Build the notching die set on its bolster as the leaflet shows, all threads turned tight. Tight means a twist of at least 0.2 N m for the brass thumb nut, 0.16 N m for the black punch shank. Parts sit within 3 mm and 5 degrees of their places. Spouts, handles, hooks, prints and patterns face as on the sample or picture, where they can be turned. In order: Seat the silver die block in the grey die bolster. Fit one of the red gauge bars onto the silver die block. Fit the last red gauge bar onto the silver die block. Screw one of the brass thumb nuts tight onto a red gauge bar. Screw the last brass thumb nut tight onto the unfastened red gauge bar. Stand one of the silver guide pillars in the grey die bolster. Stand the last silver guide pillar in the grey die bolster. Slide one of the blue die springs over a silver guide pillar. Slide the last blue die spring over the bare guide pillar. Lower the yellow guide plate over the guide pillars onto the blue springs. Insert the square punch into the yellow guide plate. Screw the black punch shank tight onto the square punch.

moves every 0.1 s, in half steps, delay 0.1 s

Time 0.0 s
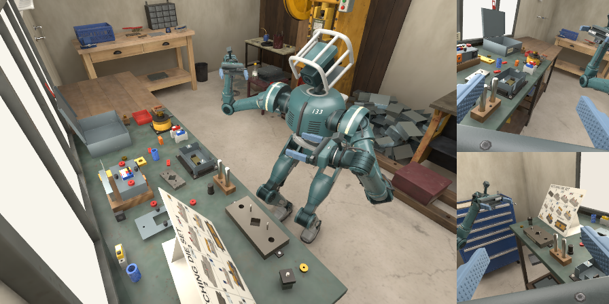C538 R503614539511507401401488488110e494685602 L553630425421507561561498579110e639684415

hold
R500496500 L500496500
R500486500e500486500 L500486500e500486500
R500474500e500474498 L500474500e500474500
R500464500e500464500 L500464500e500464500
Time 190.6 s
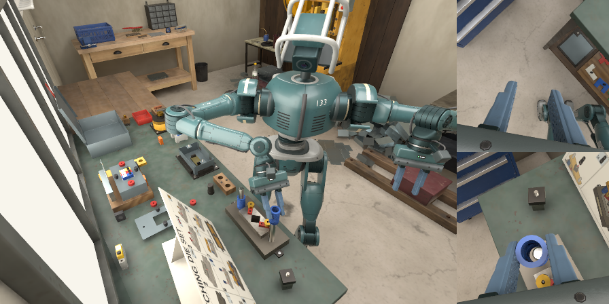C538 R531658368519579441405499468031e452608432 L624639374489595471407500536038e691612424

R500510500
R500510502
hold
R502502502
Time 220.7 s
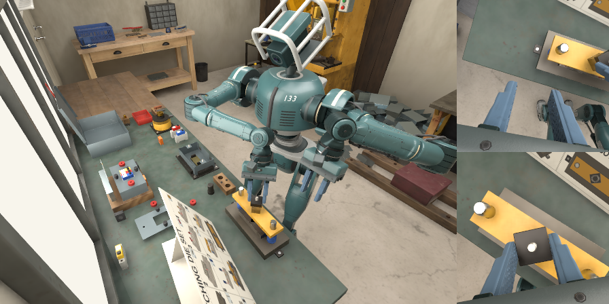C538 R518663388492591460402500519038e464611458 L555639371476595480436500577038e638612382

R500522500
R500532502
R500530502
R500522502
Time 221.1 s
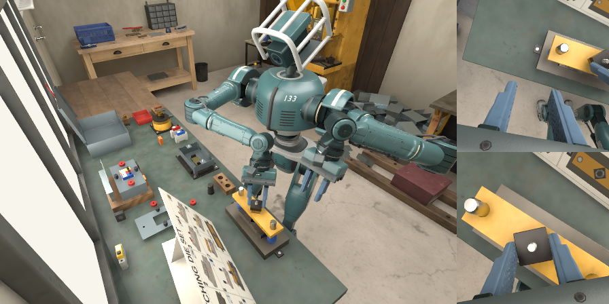C538 R518669388492591460402500519038e464614458 L555639371476595480436500577038e638612382

R500516500
R500510500
hold
R500502502
hold
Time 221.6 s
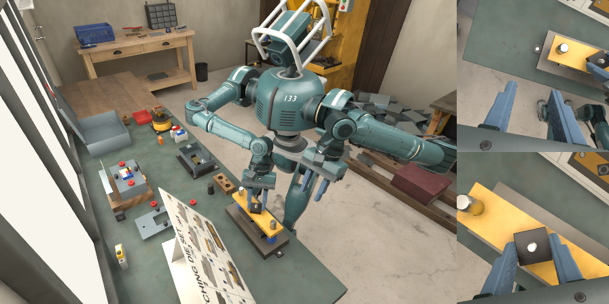C538 R518672388492591460402500519038e465616458 L555639371476595480436500577038e638612382

hold
R500506500500502500518 L500500500500500500505
hold
hold
hold
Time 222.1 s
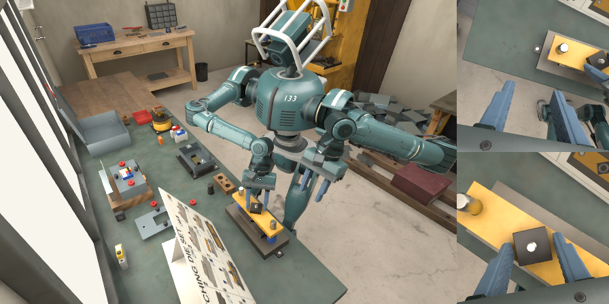C538 R518673388492591460402500520052e465616458 L555639371476595480436500577043e638612382

hold
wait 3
R500494500
R500486500
R500472502 L496500503
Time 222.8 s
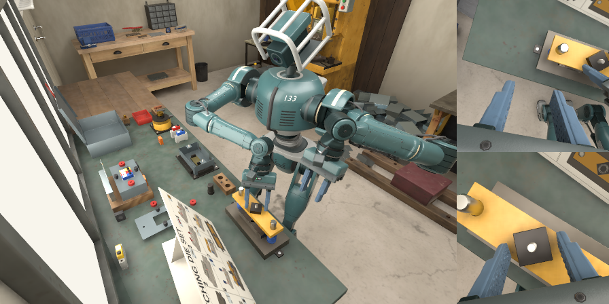C538 R518672388492591460402500520056e465616458 L555639371476595480436500577043e638612382

R497454505 L490502510
R485446517502502500500 L477508518502500498500
R470450538502508500500 L463512529503502495500
R456460557502512500500 L445516543505502495500
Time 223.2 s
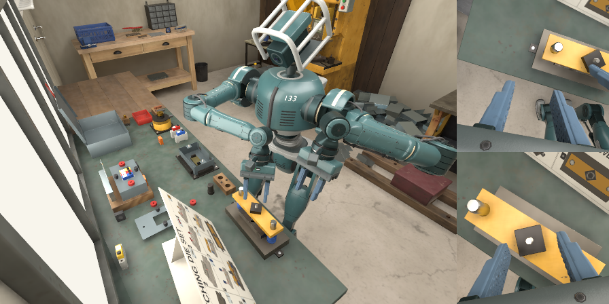C538 R516662391491591461402500521056e463612459 L551640374477596481437500577043e635612380

R444468569502514498500 L431520553505502495500
R438476574502514498500 L424522561505502493500
R435482579502516500500 L420524564505502493500e391492471
R434484583502516500500 L418524564505502493500e389490480
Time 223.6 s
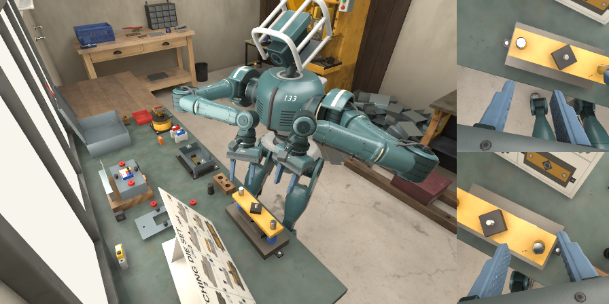C538 R504656407488592462405501531056e451608470 L535644386482597485438501578043e617611373

R436484583504516499500 L418524564507502493500e384492491
R434486583504516499500e454490584 L417524566507502493500
R434484583504516497500e460486591 L416524564507502495500
R434484583504518497500 L419524566505502495500
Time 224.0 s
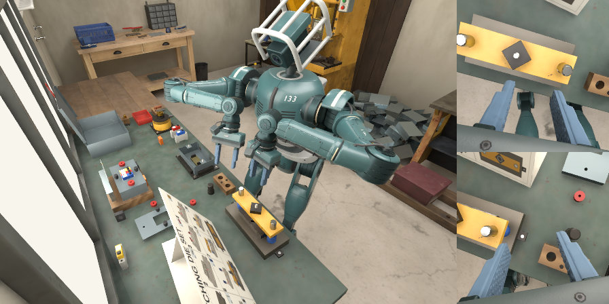C538 R489652425484592465410501543056e440606488 L517650400488599490439501579043e591609370

R434486583502516500500 L419524566505504493500
R434484581502516500500 L418524564507504493500
R434484583504516499500 L418524564507502495500
R436484583504516497500 L418526564505502495500
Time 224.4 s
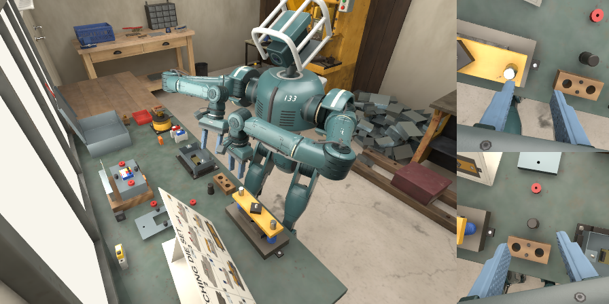C538 R475648443481593469416501554056e433605511 L499655414493600494441501580043e567610376

R436486583504516497500 L420532564505502495500
R434486583502518500500 L426542560505502495500
R434484581502516500500 L433554553505502495500
R436484581504516499500 L446560540504502497500
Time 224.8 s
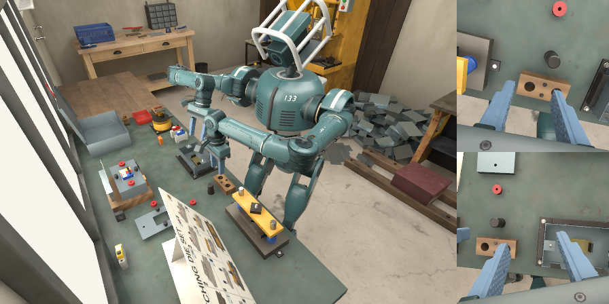C538 R460645462479594472423501564056e433608537 L481664428498600498442500581043e547613388

R436484583504516499500 L466560525502502498500
R436484583502516500500 L484550511502502500500
R434484583502516500500 L495536505
R436484581504516499500 L498520502
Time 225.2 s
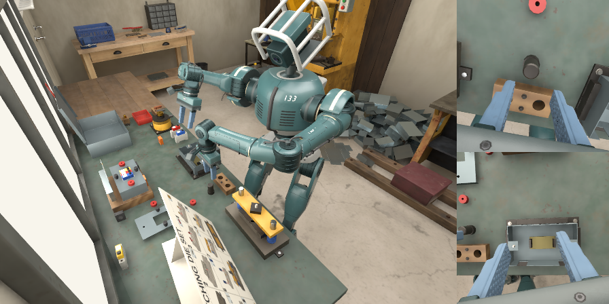C538 R446642480476594477432501573056e442612560 L475676433500600500443500582043e539620395

R437484579502516500500
R446488569502514500500
R457490555502512500500e528514531
R469492540502508500500e518512519
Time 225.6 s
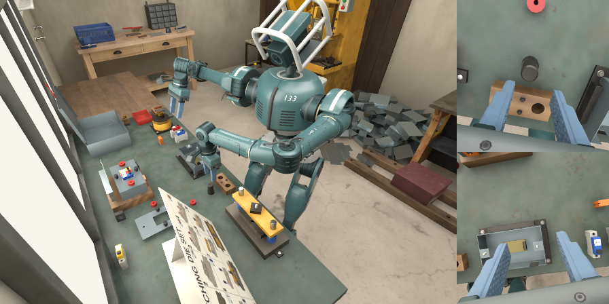C538 R434638496475595481440500580056e453616575 L475677433500600500443500582043e539621395

R477494529502506500500e512510512
R487496517
R495500507
R498500502500502500500
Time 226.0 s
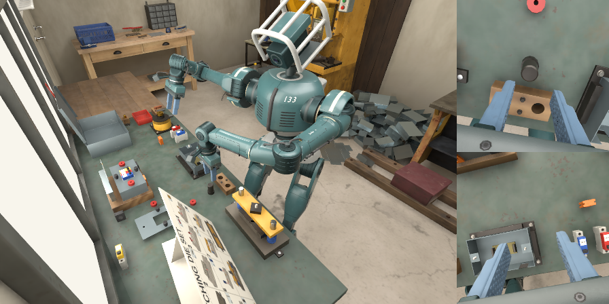C538 R429637502475595482443500582056e456618578 L475677433500600500443500582043e539622395

hold
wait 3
R500502498
hold
R500500498
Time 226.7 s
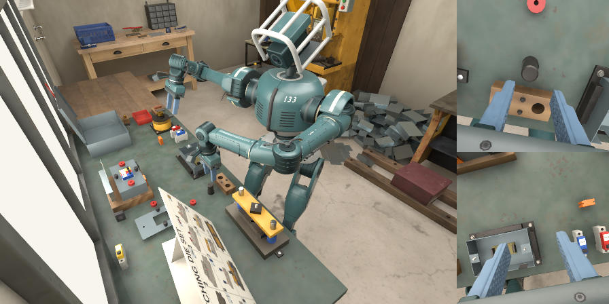C538 R429637502475595482443500583056e456618578 L475677433500600500443500582043e539622395

hold
hold
L500506498
L499514494
